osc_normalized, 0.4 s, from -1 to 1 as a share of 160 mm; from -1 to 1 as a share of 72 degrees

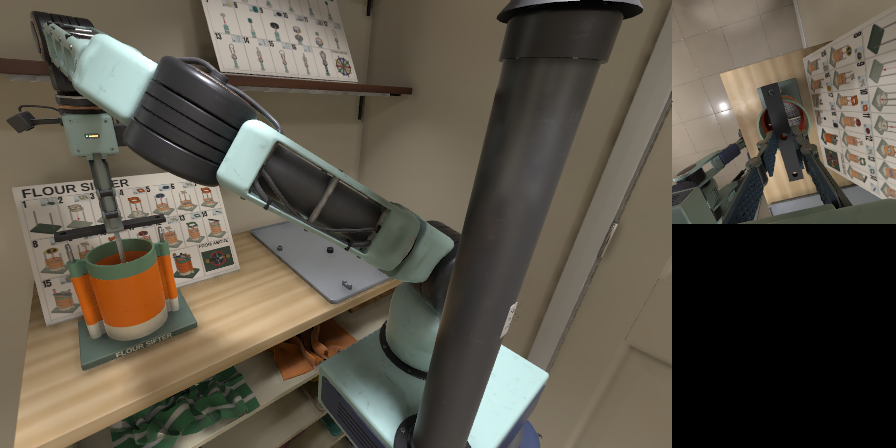R 491 351 257, 0 0 -100, 100 -1 0, 25. Base. Camera -167 374 499, 70 -59 -40, -63 -78 6

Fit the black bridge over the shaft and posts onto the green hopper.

[-0.002, -0.001, -0.064, 0.000, 0.000, 0.000, 1.00, 0.000, 0.000, 0.000]
